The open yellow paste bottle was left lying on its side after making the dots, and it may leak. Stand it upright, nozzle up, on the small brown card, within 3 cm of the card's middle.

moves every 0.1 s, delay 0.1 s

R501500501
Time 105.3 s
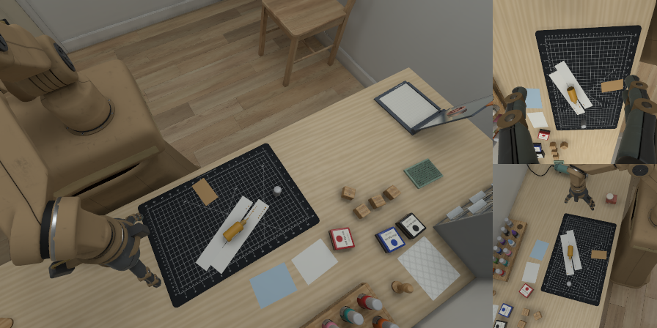C566 R455614260500600500452500588106t500437622i510562623m490562623e429539303

R504503501500494501500t500506500i500494500m500494500
R508507501499485503500t500512500i500489500m500489500
R514512502498473505500i500489500m500489500
R518516504498462506500t500510499i500490499m500490499
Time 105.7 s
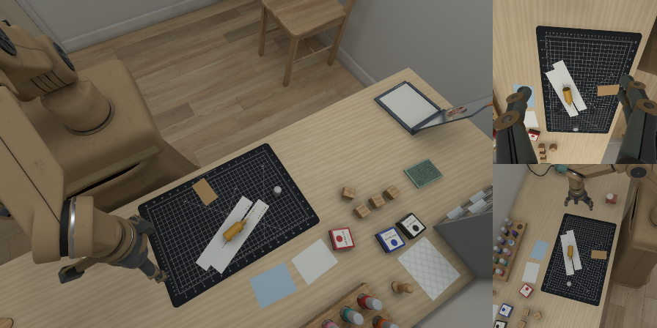C566 R457616260497600499438499579096t500444623i510555624m490555624e431540302

R520518505499457506500t500507499i500490499m500490499
R521519506499456507500t500506500i500489500m500489500
R521520507499456508500t500505500i500495500m500495500
R522519508500456508500t500506500i500495500m500495500
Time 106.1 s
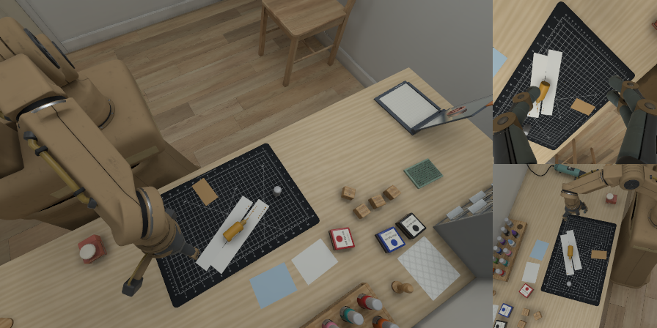C566 R466625262488599492403491524075t500453622i510543623m490543623e439546302

R522519508501456508500t500501500i500499500m500499500
R521520509501456508500t500505501i500491500m500491500
R521520511501456509500t500499500i500498500m500498500
R521519512501456509500t500503500
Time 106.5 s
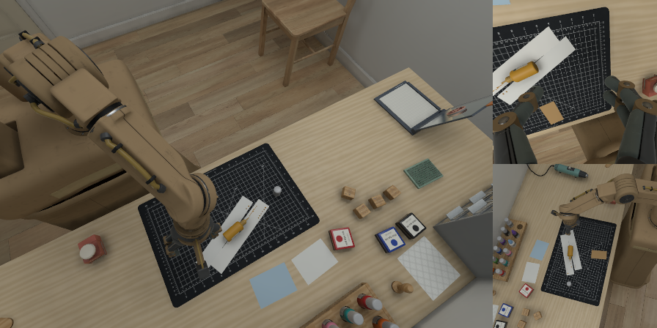C566 R475634266483597484412477458066t500457623i510538623m490538623e447553304

R521519513502456510500t500512499i500493500m500493500
R520519514502457511500t500503500i500502500m500502500
R520519515501457511500
R519519516501457511500t500496500
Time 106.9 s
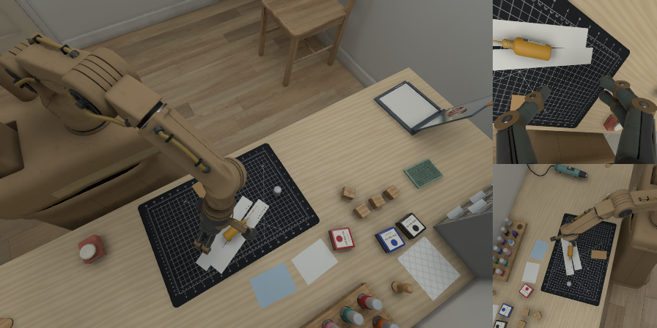C566 R484642271481594474463468413057t500463622i510536623m490536623e454561309

R519519517502457512500
R518519518502457513500
R516518517501461512500
R514515514501468510500
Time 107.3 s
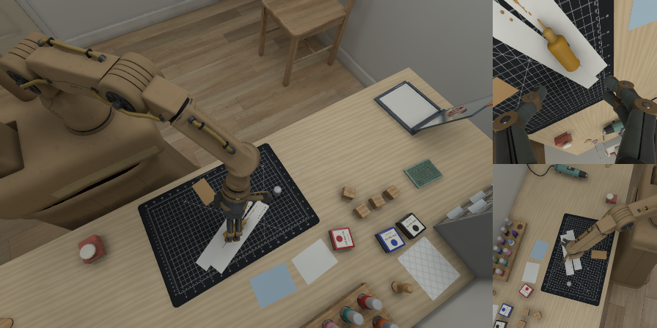C566 R492651279483591463531469410064t500460622i510539623m490539623e460569316

R510511511501476508500
R507507509500483506500
R504504505500490503500
R502502502500496501500
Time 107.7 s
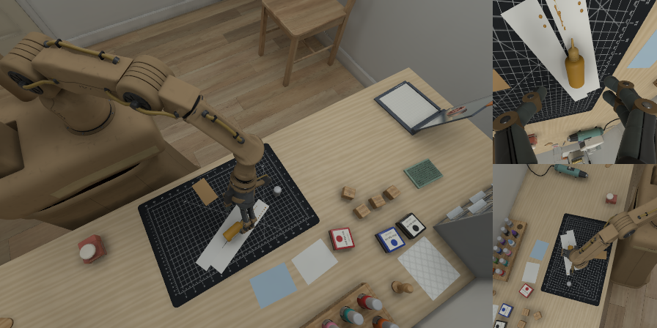C566 R496655283486590458562475426064t500460622i510539623m490539623e462574320

hold
hold
R500501499t500501500i500499500m500499500
R499504496501500499500t500505500i500495500m500495500
R498509493
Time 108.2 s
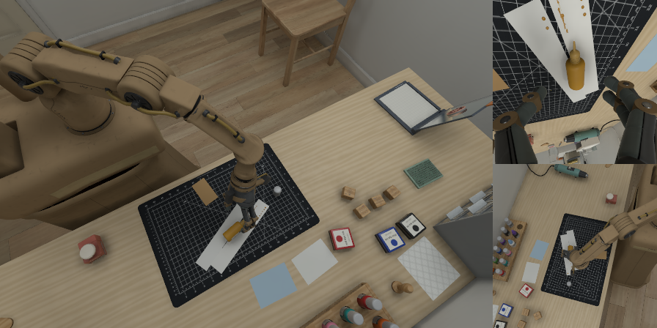C566 R496656283486590458564476427064t500460622i510539623m490539623e462574320

R497514492i500495500m500495500
R497516491t500504500i500495500m500495500
R497516491t500504500i500495500m500495500
R498515493t500504500i500495500m500495500
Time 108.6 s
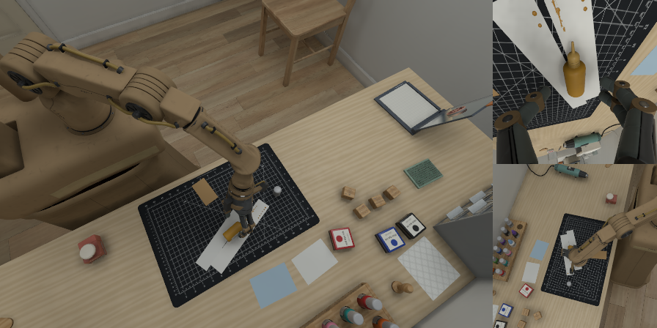C566 R495661280487590459564476427054t500465622i510534623m490534623e462579318

R499512495t500505500i500495500m500495500
R499508496t500505500i500495500m500495500
R500505498t500505500i500495500m500495500
R501503499t500505500i500495500m500495500
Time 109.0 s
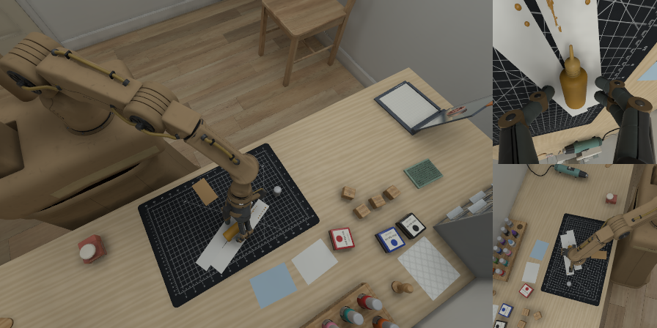C566 R494666277487590459564476427044t500470622i510528623m490528623e461584317

Rt500505500i500495500m500495500
Rt500505500i500495500m500495500
Rt500505500i500495500m500495500
Rt500505500i500495500m500495500
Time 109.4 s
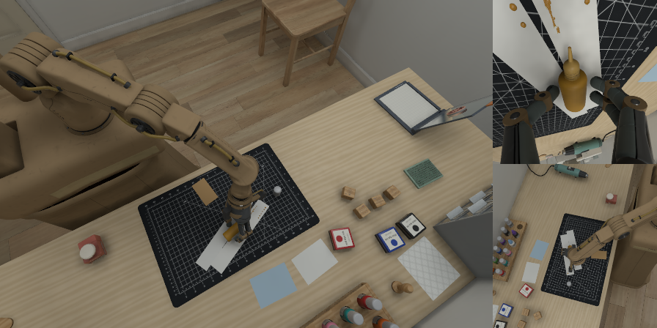C566 R494667277487590459564476427033t500476622i510523623m490523623e461586316

Rt500505500i500495500m500495500
Rt500501500i500495500m500495500
Rt500503499i500498499m500498499
Rt500507497i500496498m500496498
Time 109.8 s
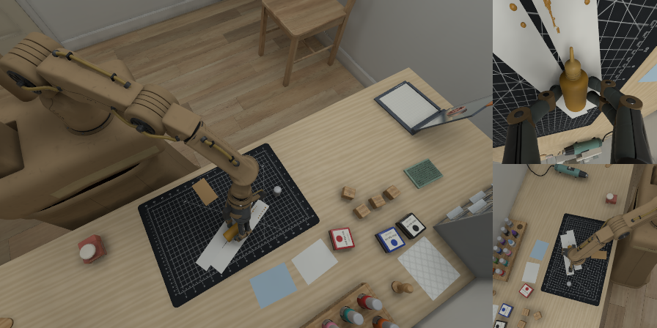C566 R494667277487590459564476427026t500479623i510519624m490519624e461586316

Rt500511496i500494498m500494498
R500495501
R499487501501500499500i500493498m500493498
R498481503504499497500
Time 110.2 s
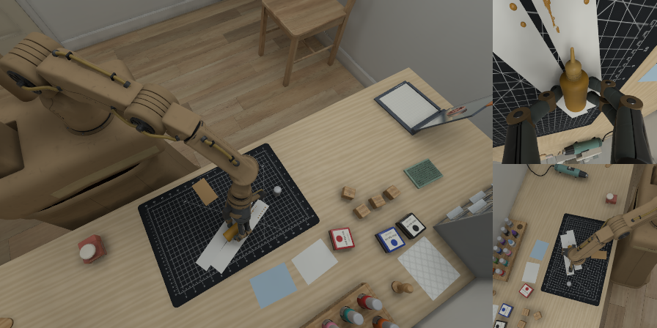C566 R494666277487590459564476427024t500480622i510519623m490519623e461584316

R495477505508498494500
R491477508513497490500
R488479511517496488500
R488482511518496488500
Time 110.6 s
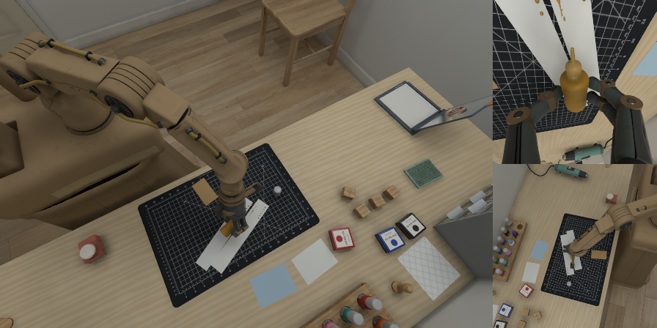C566 R492657279497595470564478426024t500480622i510519623m490519623e458566313

R490487510516496489500
R492492508513497490500
R493495507512497491500
R493496508512496492500
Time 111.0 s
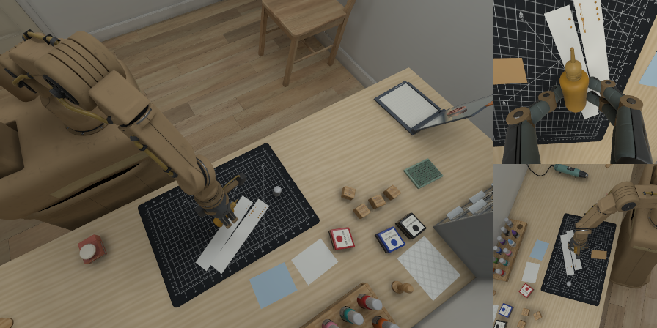C566 R487651284516598493565484426024t500480622i510519623m490519623e450554308

R493497508512496492500
R492498509513496492500
R490499511515495490500
R489500512517494488500
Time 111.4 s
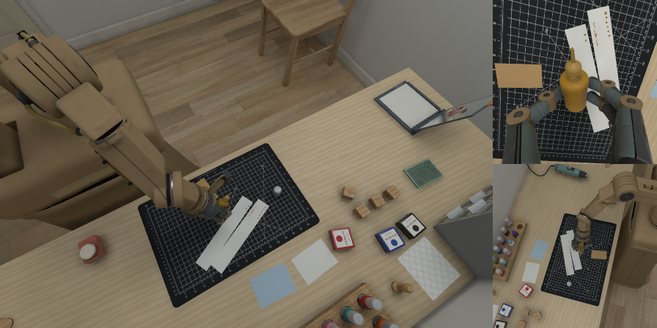C566 R484650288528595512567489427024t500480622i510519623m490519623e445552303

R488501514520493487500
R487503515521492486500
R486505515521491486500
R486507516521491486500
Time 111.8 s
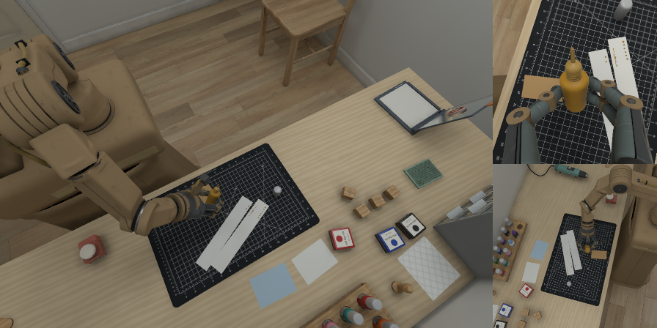C566 R479650295544580542573496432024t500480622i510519623m490519623e439559294

R486511517522492486500
R488514515520492487500
R490515513517493489500
R493515511512495493500
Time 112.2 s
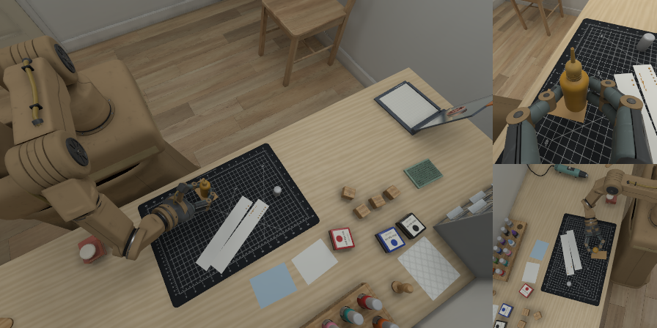C566 R473654302551551569581499441024t500480622i510519623m490519623e433578286

R495514508507497496500
R497509505504499498500
R499504503
R500501501500500500500
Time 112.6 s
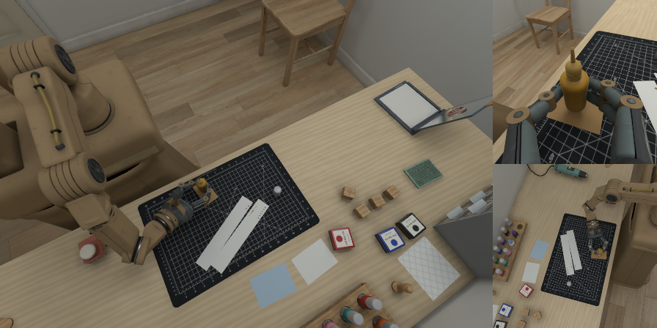C566 R470659306551537578584500445024t500480622i510519623m490519623e430592286

hold
hold
R501501500
R501503500
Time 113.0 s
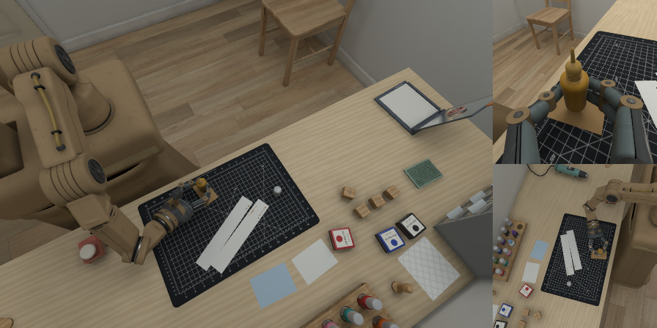C566 R470659306551537578584500445024t500480622i510519623m490519623e430592286

R501504501499500500500
R501504501
R501504501
R500504500499500499500
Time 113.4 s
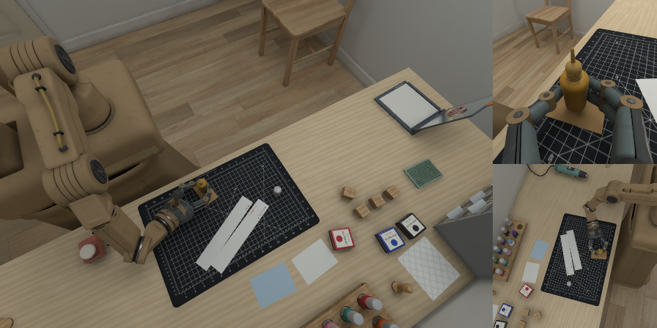C566 R470661306551537578584500445024t500480622i510519623m490519623e430593287

R500504500
R501504501
R501504501
R501504500
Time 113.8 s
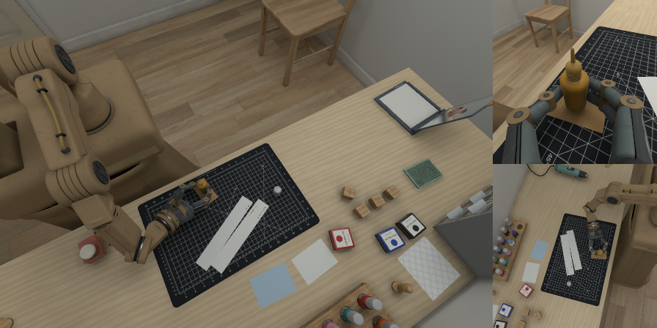C566 R470663306551538577584498445024t500480622i510519623m490519623e430595287

R501504500
R500504501
hold
R501502500
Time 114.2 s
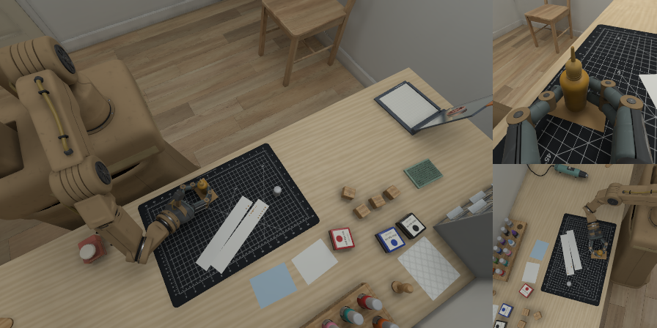C566 R470664306551537577584498445024t500481622i510519623m490519623e430597288

R501502500
R501500500
Rt500508498
hold
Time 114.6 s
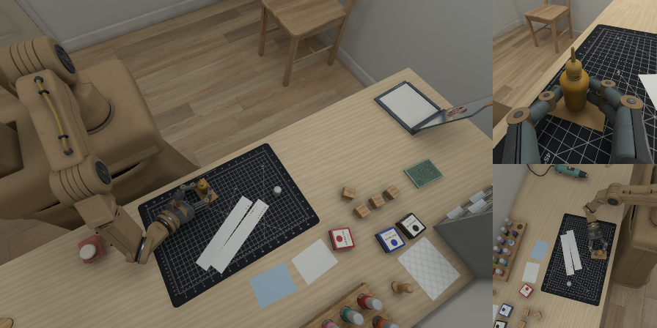C566 R470664306551538577584498445024t500480622i510519623m490519623e430597288

hold
hold
hold
R500501501t500508498
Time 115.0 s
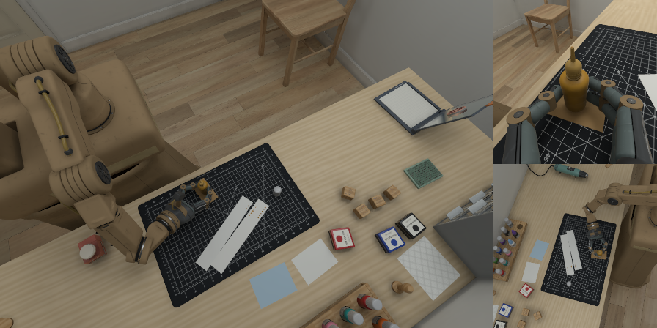C566 R470664306551538577584498445024t500480622i510519623m490519623e430597288

Rt500504499i500497499m500497499
Rt500499500i500501500m500501500
hold
Rt500498500i500502500m500502500
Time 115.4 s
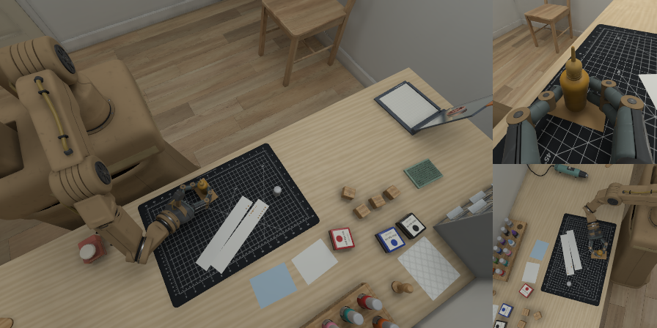C566 R470664306551538577584498445026t500479622i510520623m490520623e430597288

Rt500498500i500502500m500502500
Rt500496500i500503500m500503500
Rt500491500i500509500m500509500
Rt500487500i500513500m500513500
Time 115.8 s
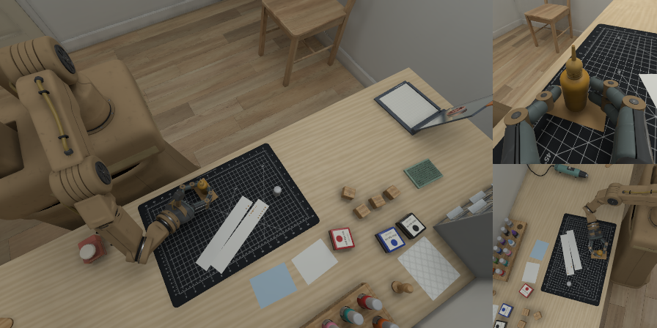C566 R470664306551538577584498445031t500476622i510523623m490522623e430597288

Ri500511500m500511500
hold
hold
hold
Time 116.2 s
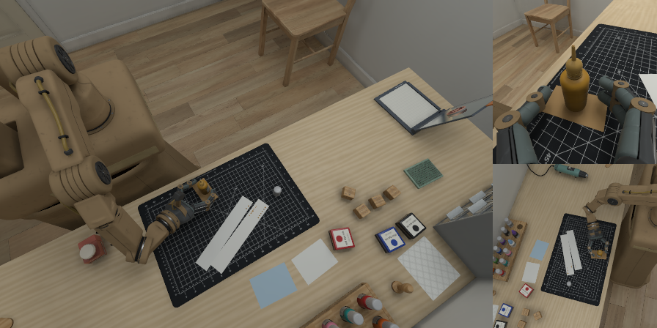C566 R470664306551538577584498445055t500465622i510534623m490534623e430597288

R499498497
R496495493
R492490487
R488484481
R485478477
